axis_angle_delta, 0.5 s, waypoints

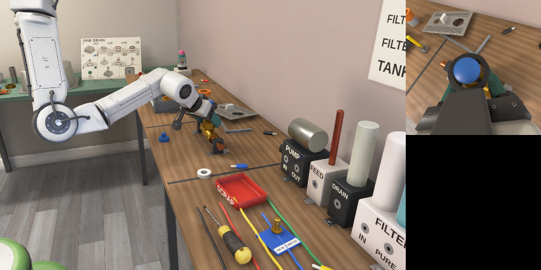R 783 -3 80, 59 39 -70, 55 -83 0, 57. Camera 408 -967 497, 31 86 -41, 94 -35 -1

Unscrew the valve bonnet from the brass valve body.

position: 0.1 -0.1 -0.1; rotation: -0.01 0.00 -1.00 49.3
